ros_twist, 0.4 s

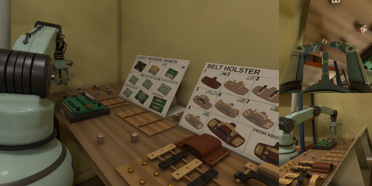R 208 661 80, 0 -2 -100, -11 -99 2, 31, tips 0 -23 147, 20 12 146, -20 12 146. Base. Camera -66 -531 337, 59 76 -27, 80 -60 3

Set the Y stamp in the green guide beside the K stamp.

twist: {linear: {x: -0.001, y: 0.000, z: -0.020}, angular: {x: 0.00, y: 0.00, z: 0.00}}
gripper: {position: 0.030}
thumb: {thumb_x: 0.000, thumb_y: 0.000, thumb_z: 0.000}
index: {index_x: 0.000, index_y: 0.000, index_z: 0.000}
middle: {middle_x: 0.000, middle_y: 0.000, middle_z: 0.000}
cmd_vel: {linear: {x: 0.000, y: 0.000}, angular: {z: 0.000}}
